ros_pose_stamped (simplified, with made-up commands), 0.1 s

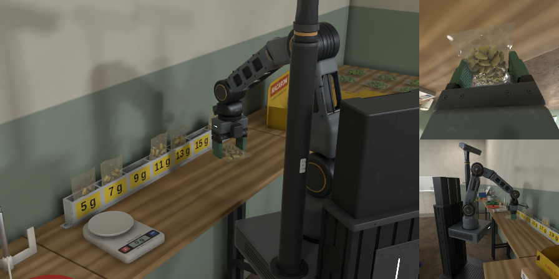R 402 116 84, 0 0 -100, 17 -99 0, 70. Base. Camera -973 732 758, 85 -34 -39, -37 -93 0
pose: {position: {x: 0.4022, y: 0.1157, z: 0.0839}, orientation: {x: 0.996, y: 0.085, z: 0.000, w: 0.001}}
gripper: {position: 0.0703}
base: {forward: 0.0000, left: 0.0000, turn_left: 0.000}

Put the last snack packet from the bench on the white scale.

pose: {position: {x: 0.3791, y: 0.1658, z: 0.0833}, orientation: {x: 1.000, y: 0.008, z: -0.001, w: 0.000}}
gripper: {position: 0.0699}
base: {forward: 0.0003, left: 0.0000, turn_left: 0.000}
